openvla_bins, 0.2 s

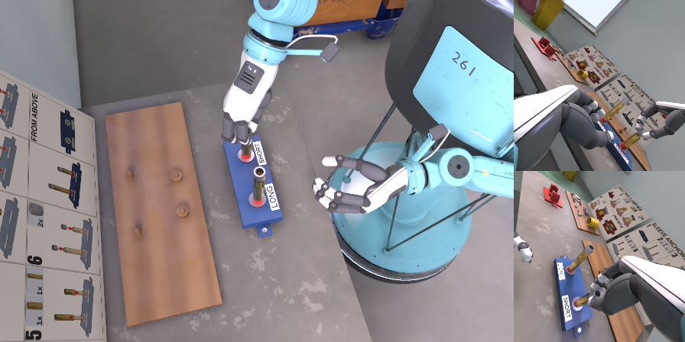R -16 -66 728, -3 46 89, -59 71 -38, 9, tips 15 35 124, 24 58 125, 6 59 125. L 117 4 740, -93 -35 15, 38 -82 43, 31, tips 15 -24 125, 21 -70 125, 4 -70 125. Base. Camera 720, 3 -45 -89

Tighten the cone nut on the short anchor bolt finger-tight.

128 128 128 125 168 207 0 128 128 128 128 128 128 128 128 128 128 128 128 128 128 128 81 128 128 128 128 128 128 128 128 128 128 128 128
